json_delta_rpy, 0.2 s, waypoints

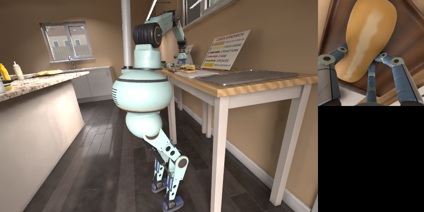R 502 422 899, -2 1 -100, 97 -23 -2, 49, tips 0 -64 148, 14 9 146, -13 10 146. Base. Camera -360 -747 1028, 42 85 -32, 88 -46 -9

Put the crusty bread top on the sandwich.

{"arm": {"position": {"x": -0.4, "y": -0.1, "z": -4.8}, "rotation": {"roll": -0.1, "pitch": 0.2, "yaw": 0.0}, "grip": 0.32, "thumb": {"thumb_x": 0.0, "thumb_y": 10.9, "thumb_z": -1.1}, "index": {"index_x": 3.5, "index_y": -2.0, "index_z": 2.0}, "middle": {"middle_x": -5.0, "middle_y": -7.0, "middle_z": 2.0}}, "base": {"forward": 0.1, "left": 0.0, "turn_left": 0.0}}
